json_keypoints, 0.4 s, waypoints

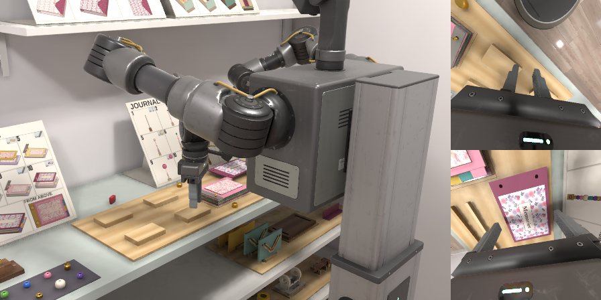R 567 -250 888, 6 0 -100, 100 5 6, 110. L 363 121 903, 0 0 -100, -54 84 0, 29. Base. Camera -556 945 1466, 66 -68 -32, -71 -70 1
{"right": {"points": [559.2, -250.3, 1007.9, 501.9, -253.3, 884.1, 631.5, -247.1, 892.2]}, "left": {"points": [362.7, 121.0, 1023.2, 349.3, 142.2, 903.3, 376.0, 100.5, 903.1]}, "base": [0.0, 0.0, 0.000]}

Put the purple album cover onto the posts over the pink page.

{"right": {"points": [556.4, -250.6, 974.3, 504.1, -252.7, 848.2, 633.2, -246.6, 861.6]}, "left": {"points": [362.6, 121.2, 1023.3, 349.2, 142.4, 903.3, 375.9, 100.7, 903.2]}}
